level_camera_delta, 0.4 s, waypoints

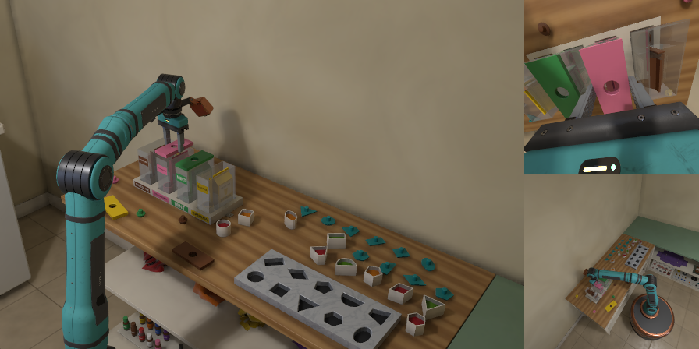R -299 912 1787, 0 100 0, -78 0 63, 57. Base. Camera 1103, 1 50 87, 100 -2 0

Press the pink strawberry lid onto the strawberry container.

R501512499500499500490 B500500500
